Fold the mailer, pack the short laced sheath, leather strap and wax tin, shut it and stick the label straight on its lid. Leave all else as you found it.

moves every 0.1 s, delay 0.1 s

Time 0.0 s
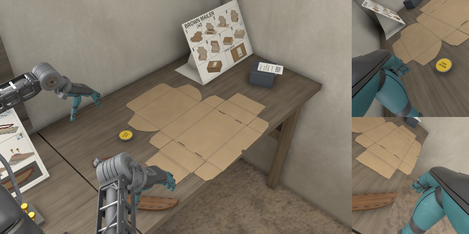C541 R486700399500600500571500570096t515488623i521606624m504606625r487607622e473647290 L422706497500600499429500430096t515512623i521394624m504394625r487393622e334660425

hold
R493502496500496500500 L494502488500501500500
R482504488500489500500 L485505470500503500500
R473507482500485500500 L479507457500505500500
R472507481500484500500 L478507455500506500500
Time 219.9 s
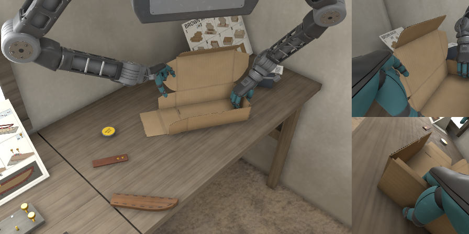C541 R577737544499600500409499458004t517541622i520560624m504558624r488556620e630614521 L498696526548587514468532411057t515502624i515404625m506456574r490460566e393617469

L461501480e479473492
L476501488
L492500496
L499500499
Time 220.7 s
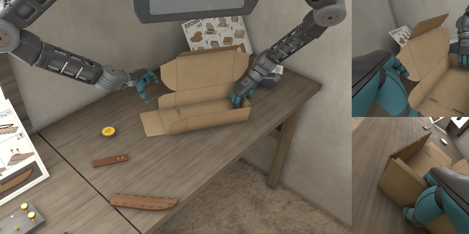C541 R577737544499600500409499458004t517541622i520560624m504558624r488556620e630614521 L482697518548587514468532411055t515501624i515406625m506456574r490460566e385607465

L495533537497501508500t500494499i500504500
L495534536497501508500t501487501i501512499m500500498r500500498
L496535535498500507500t500500499i500499499m500500501r500500501
L499536532t500500499i500499500m500500501r500500501
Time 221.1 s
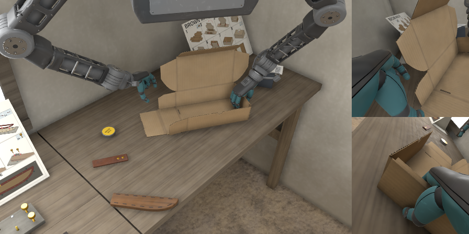C541 R577737544499600500409499458004t517541622i520560624m504558624r488556620e630614521 L480711533538592511464525410040t515491624i515416624m506456574r490460565e391616472

L505536520500500502500t500494500i500505500m500500498r500500499
L510535505t499503498i500497499m501500500r500500499
L508522498i500495499m500500501r500500501
L503507497r500500501
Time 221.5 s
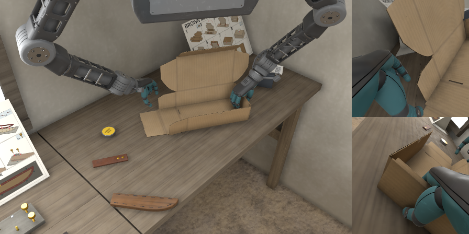C541 R577737544499600500409499458004t517541622i520560624m504558624r488556620e630614521 L483726542535593510463523410035t515488623i515419623m506456573r490460565e403626476

L505500486500500502500
L514499473499500503500
L520498468498500505500
L523496471498500507500
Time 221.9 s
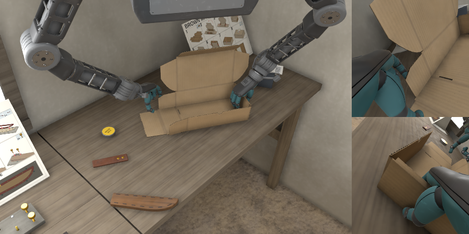C541 R577737544499600500409499458004t517541622i520560624m504558624r488556620e630614521 L487728536533594509463522410045t514494621i515412622m506456575r490460566e405627474

L529495477498500510500
L534496484497500512500t499500500
L537497494497500510500i501501500
L536498503497500506500
